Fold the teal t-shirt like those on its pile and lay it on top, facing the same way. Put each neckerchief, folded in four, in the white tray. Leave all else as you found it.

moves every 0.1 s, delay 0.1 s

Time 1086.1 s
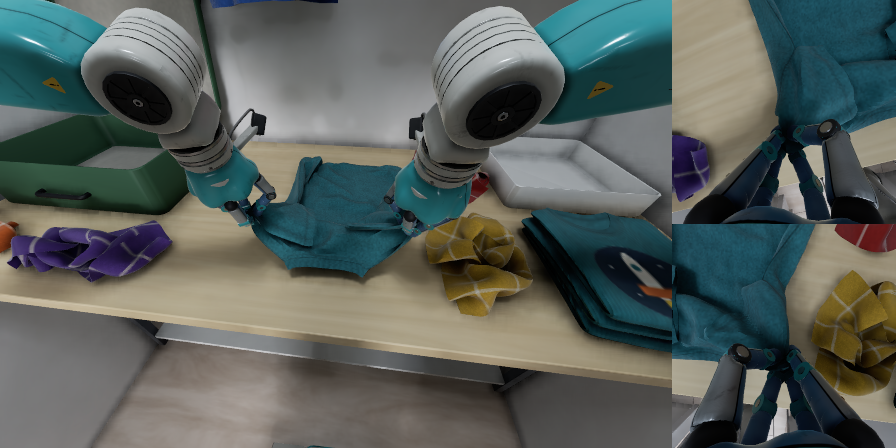C542 R528561314502595530574519436005t500488619i511500629m500506628r498500626e596490283 L467561322506595529595486528003t500512618i505500627m500496627r495500622e395494291 E505542

R497516478493500500500 L498516477494500502500t500484490
R497516477494500500500 L497516477494500501500
R497515476494500500500 L497515477494500501500
R497514476494500500500 L497515476493500501500
R498514476494500500500 L498513476494500501500
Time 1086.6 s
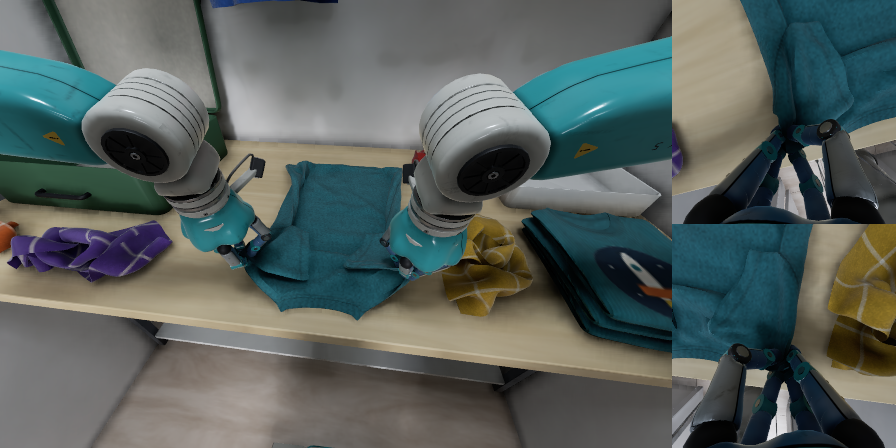C542 R527571302502598518574511434005t500488619i511500629m500506628r498500626e594496281 L465571310503598518595492530003t500512618i505500627m500496627r495500622e395499288 E505542

R497513476495500501500 L497512476495500501500
R497511477495500501500 L497511477496500501500
R497508479496500500500 L497509478496500501500
R498506483497500500500 L498506483497500500500
R499504488 L499504488498500500500
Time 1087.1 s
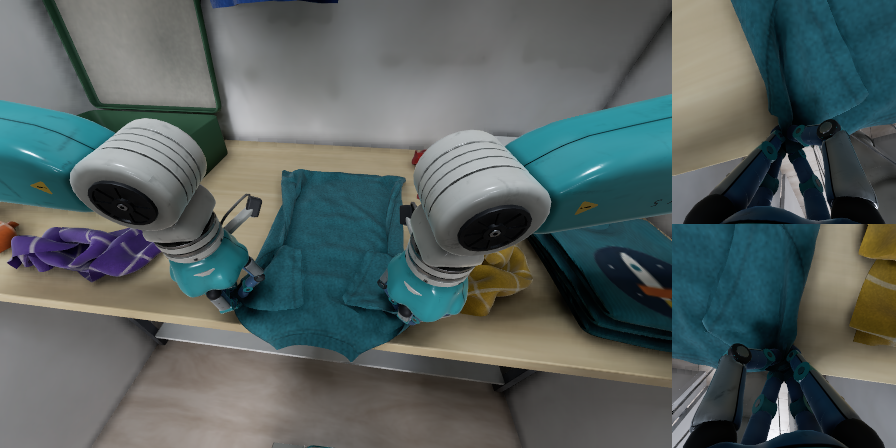C542 R525578289501600509574505433005t500488619i511500629m500506628r498500626e593502279 L464578297501600509595496530003t500512618i505500627m500496627r495500622e394504285 E505542

R500502493499500500500 L499501493
hold
hold
L500499500
hold
hold
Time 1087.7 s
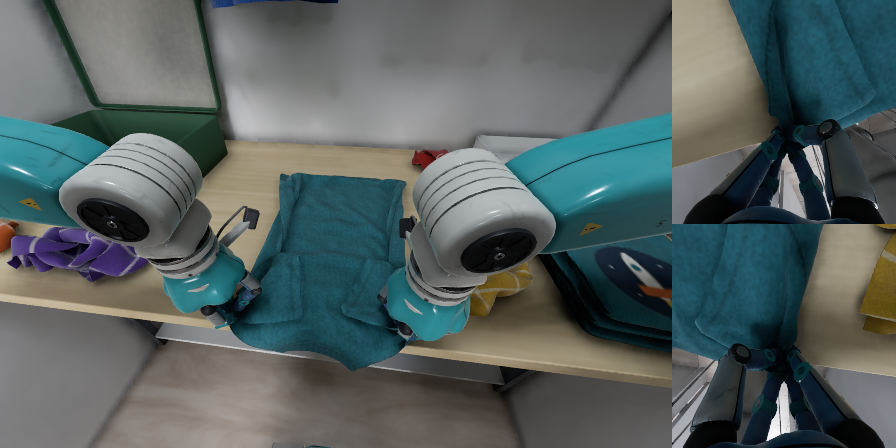C542 R525579286501600507574504433005t500488619i511500629m500506628r498500626e593504278 L463579294501600507595497530003t500512618i505500627m500496627r495500622e393505284 E505542

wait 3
Rt500516489i448500454m500454459r541500460 Lt500485490i454500460m500545459r535500467
Rt500510494i461500471m500464473r528500477 Lt500491495i467500476m500532476r524500480
Rt500499501i485500488m500487489r504500492 Lt500501501i489500489m500510489r501500495
Rt500491504i509500494m500513496r481500499 Lt500509504i514500496m500485496r485500500
Rt500490505i515500495m500519496r479500497 Lt500510505i521500497m500482498r482500501
Rt500491504i514500494m500519495r477500499 Lt500509504i520500495m500485498r483500502
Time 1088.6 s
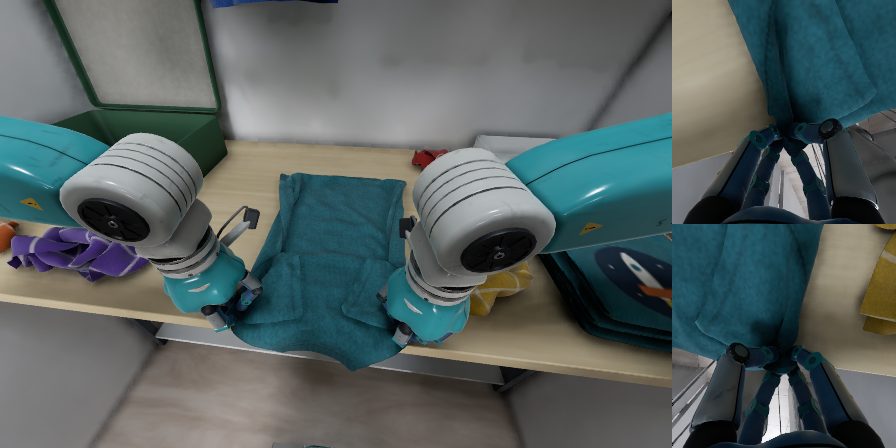C542 R525579286501600507574504433014t500482621i513500625m500510625r492500623e593504278 L463579294501600507595497530013t500517621i509500624m500491624r489500621e393505284 E505542

Rt500497501i508500498m500512498r489500500 Lt500503502i511500499r492500502
Ri502500500m500503500r497500501 Li502500500r498500501
Rt500503499i500500501r501500500 Lt500499500
Rt500507497i493500498m500492498r508500497
Rt500512495i486500494m500486494r514500494
